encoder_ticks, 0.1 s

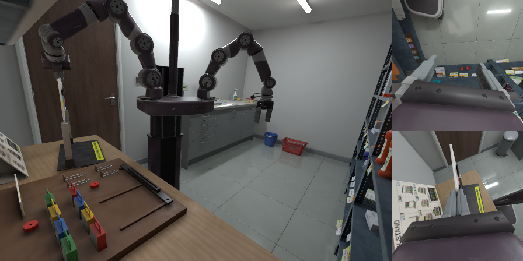R joints 93 14 15 99 127 -61 117, -117 -572 404, -70 -2 -71, -2 100 0, 6. L joints 43 21 24 106 0 30 -43, 322 432 227, 0 0 -100, 0 100 0, 94. Torso joints 866. Base. Camera 980 -508 438, -79 54 -28, 55 83 7
3109,2208,2217,3180,3491,1357,3376,6,2537,2284,2316,3250,2048,2392,1559,94,866,0,0,2048

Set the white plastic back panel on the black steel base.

3107,2210,2223,3183,3487,1361,3387,0,2537,2284,2316,3249,2048,2392,1559,94,866,0,0,2048
